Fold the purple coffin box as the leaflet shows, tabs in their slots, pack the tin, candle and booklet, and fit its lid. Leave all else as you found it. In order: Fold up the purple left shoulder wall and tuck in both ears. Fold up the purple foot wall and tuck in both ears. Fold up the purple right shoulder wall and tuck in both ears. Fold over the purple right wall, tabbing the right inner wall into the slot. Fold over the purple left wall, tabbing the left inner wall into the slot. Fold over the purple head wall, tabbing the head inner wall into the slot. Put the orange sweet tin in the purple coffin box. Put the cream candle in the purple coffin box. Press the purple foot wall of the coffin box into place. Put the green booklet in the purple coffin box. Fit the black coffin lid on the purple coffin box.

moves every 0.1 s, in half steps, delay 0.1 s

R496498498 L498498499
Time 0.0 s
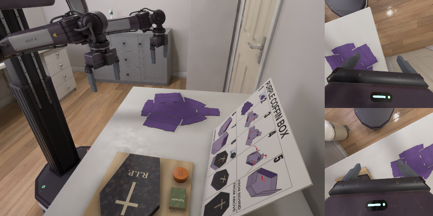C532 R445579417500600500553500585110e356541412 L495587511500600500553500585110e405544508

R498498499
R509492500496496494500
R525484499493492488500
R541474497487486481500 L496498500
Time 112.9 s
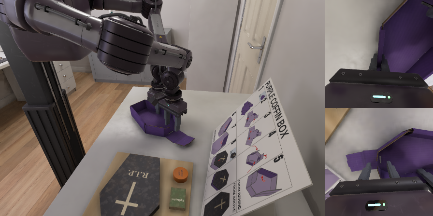C532 R507621406500600500433500575046e480523344 L494630444499600499440499420009e486520505

R503464495500500500460e504476497
R519476474
R540488448500502500469
R558496428
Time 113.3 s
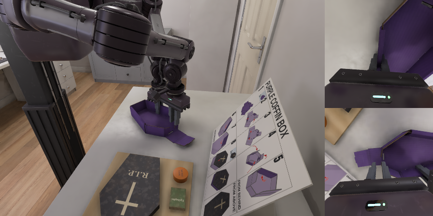C532 R512615399500600500434500575002e478519340 L494630444499600499440499420009e486520505

R568502422
R563512428
R549520443
R526528468
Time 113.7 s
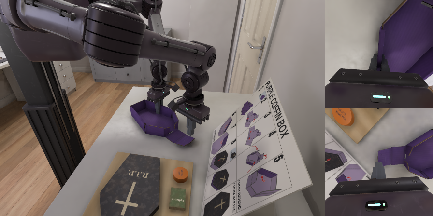C532 R526618384500600500434500575000e477519337 L494630444499600499440499420009e486520505

R506534492
R496538503
R495540506
R492534507e508514517
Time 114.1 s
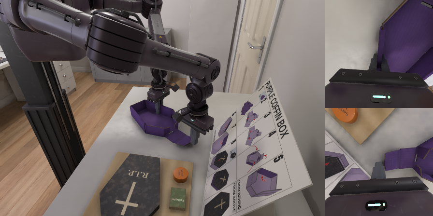C532 R526626383500600500434500575000e477523339 L494630444499600499440499420009e486520505

R491526509
R490504513
R484484515
R483478516
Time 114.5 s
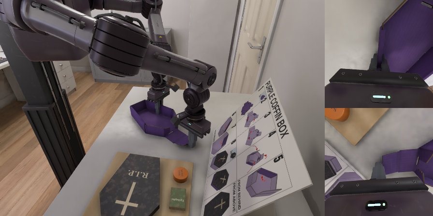C532 R525628385500600499434501575000e477523340 L494630444499600499440499420009e486520505

R479482521
R477490525
R475498526
R475510526
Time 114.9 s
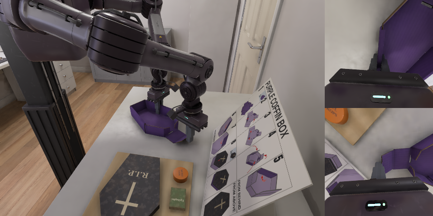C532 R523625387501600499434502576000e477522339 L494630444499600499440499420009e486520505

R474524527
R473534529
R474540527
R487526514
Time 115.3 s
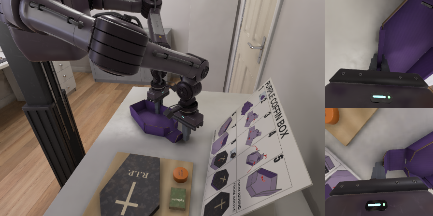C532 R520626390501600499434501575000e478523340 L493630444499600499440499420009e486520506

hold
hold
hold
hold
